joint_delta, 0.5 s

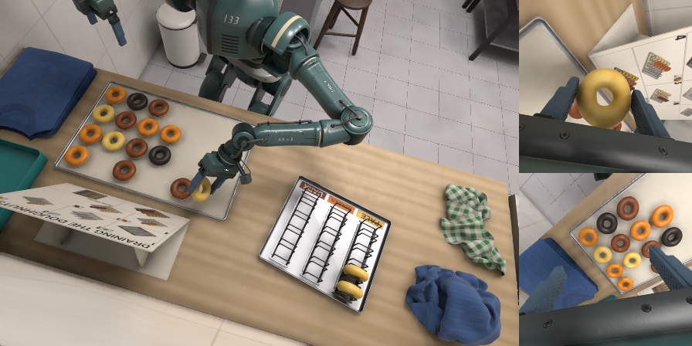R joints 140 42 -108 104 -51 98 -121, 377 -176 1107, 0 0 -100, 0 100 0, 110. L joints 88 75 -93 123 54 -52 -55, 510 284 908, 70 -14 -70, 62 -38 69, 68. Torso joints 306. Base. Camera 701 555 1738, -37 -19 -91, -62 78 9

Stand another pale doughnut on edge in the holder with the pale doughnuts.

R500500500500500500500500 L472724540479658570577499 B500500500
